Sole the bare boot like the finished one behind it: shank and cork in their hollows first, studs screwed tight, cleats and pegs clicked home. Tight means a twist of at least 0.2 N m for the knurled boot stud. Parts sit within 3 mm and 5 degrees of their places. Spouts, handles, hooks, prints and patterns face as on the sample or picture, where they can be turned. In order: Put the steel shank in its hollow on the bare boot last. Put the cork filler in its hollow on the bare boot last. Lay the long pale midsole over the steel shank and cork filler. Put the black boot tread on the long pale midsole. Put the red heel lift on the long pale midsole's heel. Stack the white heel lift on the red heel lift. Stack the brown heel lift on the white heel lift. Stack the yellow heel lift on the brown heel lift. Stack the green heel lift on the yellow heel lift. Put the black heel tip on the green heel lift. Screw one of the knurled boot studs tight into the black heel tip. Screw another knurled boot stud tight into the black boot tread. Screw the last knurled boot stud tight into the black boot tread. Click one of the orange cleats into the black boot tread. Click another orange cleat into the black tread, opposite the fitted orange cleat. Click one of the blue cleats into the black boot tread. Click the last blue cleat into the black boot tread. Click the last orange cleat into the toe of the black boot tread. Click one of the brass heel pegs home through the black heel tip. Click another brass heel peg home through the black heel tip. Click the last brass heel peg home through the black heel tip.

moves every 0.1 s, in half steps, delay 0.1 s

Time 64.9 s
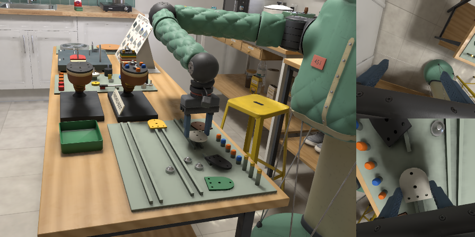C522 R520610498499600500404499471057e488536619 L601537365500600500456500590110e726494376

R443426546500554500500e510468556
R428420559500568500500e515462572
R423416562500574500500e518464569
R421412563500578500500e521464566
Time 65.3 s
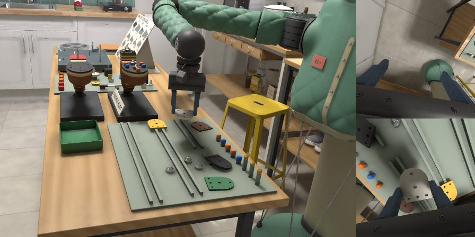C522 R508597507500600500400500509057e491530630 L601537366500600500456500590110e726494376

R420410562500578500500e522464562
R421414563500576500500e522470553
R421416563500576500500e521472547
R414420568500578500500e523472549
